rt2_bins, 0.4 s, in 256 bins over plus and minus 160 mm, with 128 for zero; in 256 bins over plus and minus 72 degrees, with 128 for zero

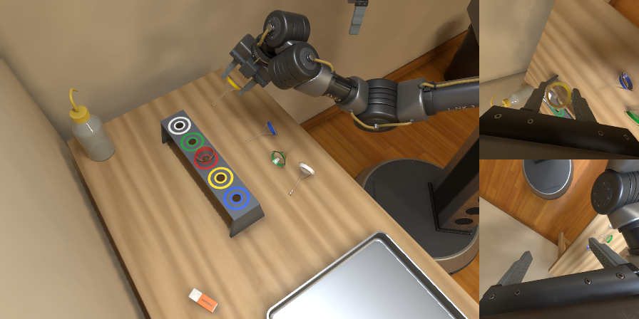R 457 17 293, 0 0 -100, 0 100 0, 110. L 723 136 165, 57 -7 -82, -75 36 -56, 49. Camera 588 790 802, 12 -55 -83, -99 -14 -4

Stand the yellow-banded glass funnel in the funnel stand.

0 128 128 128 128 128 128 0 130 197 154 90 141 165 151
